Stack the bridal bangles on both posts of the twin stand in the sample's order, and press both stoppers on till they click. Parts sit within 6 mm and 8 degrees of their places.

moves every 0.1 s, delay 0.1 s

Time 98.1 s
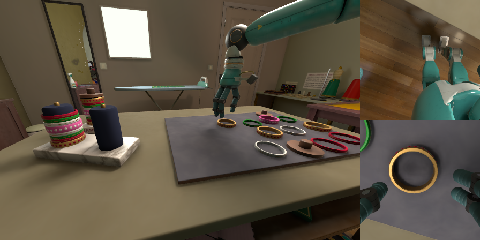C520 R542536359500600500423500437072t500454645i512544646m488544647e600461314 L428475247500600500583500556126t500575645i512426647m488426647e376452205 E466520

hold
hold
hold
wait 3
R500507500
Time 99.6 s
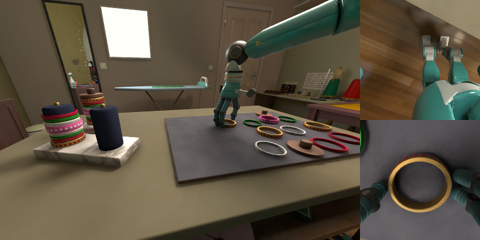C520 R542546360500600500423500436072t500454645i512544646m488544647e599465315 L428475247500600500583500556126t500575645i512426647m488426647e376452205 E466520

Rt500505500i500496500m500496499
Ri500495500
Rt500505500i500495500m500495499
Rt500505500i500495500m500495500
Rt500501500i500499500m500499500
Rt500504500i500497500m500497500
R500498500t500505500
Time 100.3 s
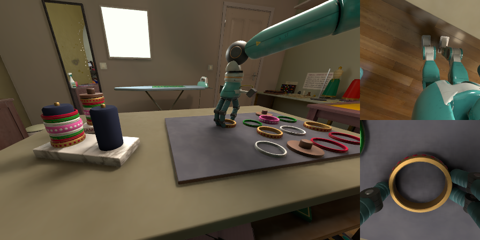C520 R542546360500600500423500436065t500458645i512540646m488540646e599465315 L428475247500600500583500556126t500575645i512426647m488426647e376452205 E466520

R498491499
R493482498i500496500m500496500
R481474494e495493503
R467471489e487497509
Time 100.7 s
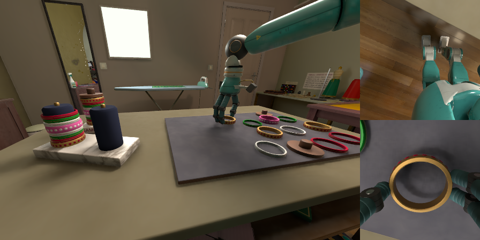C520 R538539358500600500423500437064t500459646i512540646m488540646e598463315 L428475247500600500583500556126t500575645i512426647m488426647e376452205 E466520

R458473486e481502513
R455477485e476506516
R453479485499500500500e472506517
R452484483
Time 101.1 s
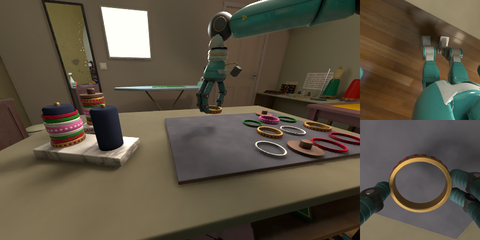C520 R520529352500600500423500437064t500459646i512540647m488540646e588465322 L428476247500600500583500556126t500575645i512426647m488426647e376453205 E466520

R451482485
R451485484
R451486484
R451487484
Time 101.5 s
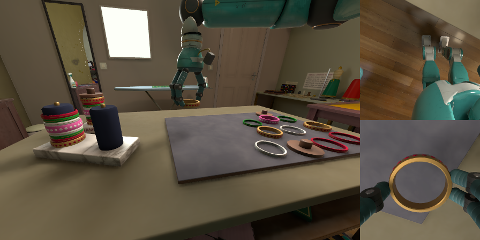C520 R498521345500600500423500437064t500459646i512540647m488540646e572468328 L428475247500600500583500556126t500575645i512426647m488426647e376452205 E466520

R451488484
R450488484
R449489484
R449490485
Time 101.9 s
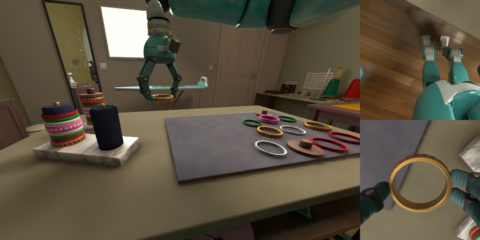C520 R476516338500600500423500437064t500459646i512540647m488540646e551468331 L428475247500600500583500556126t500575645i512426647m488426647e376452205 E466520

R450491485
R450491484499500501500
R449492484
R449493484
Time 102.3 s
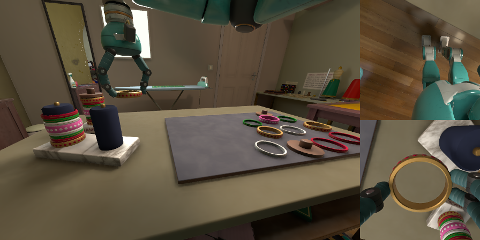C520 R454512331500600499423500437064t500459646i512540647m488540646e529467329 L428475247500600500583500556126t500575645i512426647m488426647e376452205 E466520

R449495484
R449496484
R449498484
R452500485
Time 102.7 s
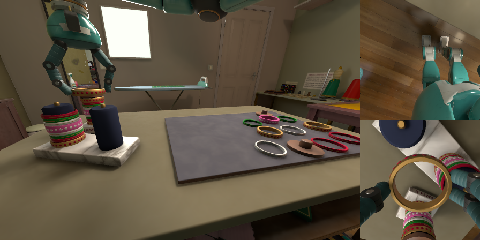C520 R432511324500600500423500437064t500459646i512540647m488540646e507465319 L428475247500600500583500556126t500575645i512426647m488426647e376452205 E466520

R462503488
R475504492
R488503497
hold
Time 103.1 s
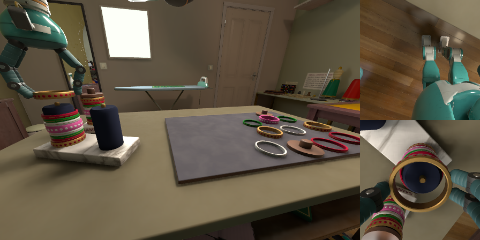C520 R421512320500600500423500437064t500459646i512540647m488540646e495464309 L428475247500600500583500556126t500575645i512426647m488426647e376452205 E466520

hold
hold
R500506501
R499511502
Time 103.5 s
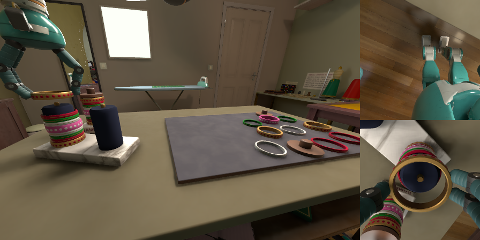C520 R421513321500600500423500437064t500459646i512540647m488540646e495464310 L428475247500600500583500556126t500575645i512426647m488426647e376452205 E466520

R499514501
R500513500
R501515500
R500515500
